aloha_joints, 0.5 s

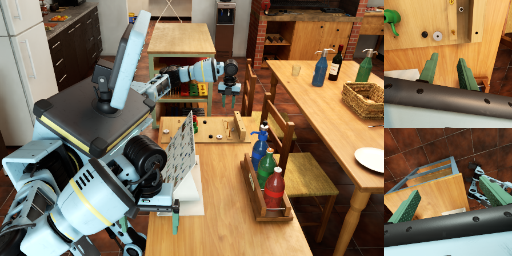R joints 131 57 -72 111 110 -116 -51, 421 -298 359, 0 -1 -100, -94 -34 0, 110. L joints 116 96 -79 80 88 -100 79, 339 702 219, 1 1 -100, 99 10 1, 36. Torso joints 413. Base. Camera 699 -749 941, -31 80 -50, 93 37 2
[2.027, 1.678, -1.383, 1.393, 1.533, -1.743, 1.384, 0.33, 2.283, 1.001, -1.251, 1.931, 1.914, -2.019, -0.891, 1.00, 0.413, 0.000, 0.000, 0.000]

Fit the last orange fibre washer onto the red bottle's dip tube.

[2.053, 2.036, -1.569, 1.778, 1.564, -1.598, 1.584, 0.33, 2.281, 1.000, -1.252, 1.931, 1.912, -2.018, -0.892, 1.00, 0.414, 0.000, 0.000, 0.000]
